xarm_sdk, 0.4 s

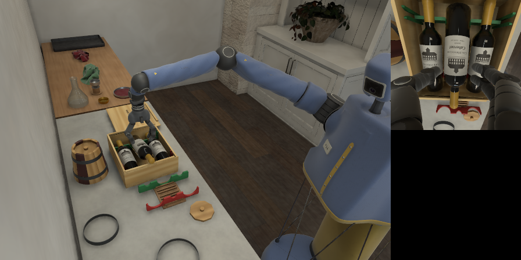R 995 -357 169, -2 6 -100, -93 -36 0, 70, tips 0 -47 177, 15 45 178, -15 46 178. Base. Camera 887 857 1101, -12 -80 -59, -99 11 5
arm.set_servo_cartesian([994.7, -357.1, 168.9, 179.9, 3.7, -69.2])
arm.set_gripper_position(390)
arm.move_thumb(0.0, -46.9, 176.5)
arm.move_index(15.2, 45.3, 177.9)
arm.move_middle(-15.2, 45.6, 178.0)
base.move(0.0, 0.0, 0.0)

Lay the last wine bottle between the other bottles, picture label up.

arm.set_servo_cartesian([966.9, -279.5, 184.4, 176.1, 9.6, -68.5])
arm.set_gripper_position(272)
arm.move_thumb(0.0, -37.8, 176.5)
arm.move_index(15.2, 36.2, 178.0)
arm.move_middle(-15.2, 35.5, 178.1)
base.move(-0.1, -0.1, 0.0)
